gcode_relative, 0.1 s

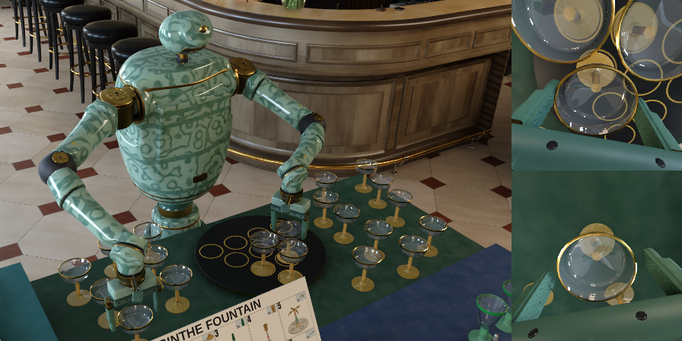R 488 -472 113, 0 0 -100, -16 -99 0, 110. L 486 88 129, -2 3 -100, -94 -33 1, 89. Base. Camera 1487 -1024 1136, -64 61 -47, 68 73 3

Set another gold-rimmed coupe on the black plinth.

T1 G91 G1 X0.1 Y-0.2 Z-1.7
T2 G91 G1 X-0.1 Y-0.1 Z-1.4 A0.0 B0.0 C0.0 S84.0
